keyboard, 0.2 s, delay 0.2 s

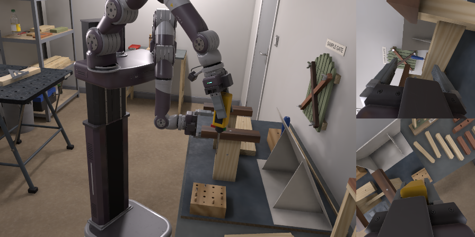R 169 362 887, 34 92 -19, -49 0 -87, 46. L 184 542 1168, 99 0 -10, 0 100 1, 93. Base. Camera 1572, 2 41 91, 100 -6 0

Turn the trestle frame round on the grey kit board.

R> f13 x10 L> f13
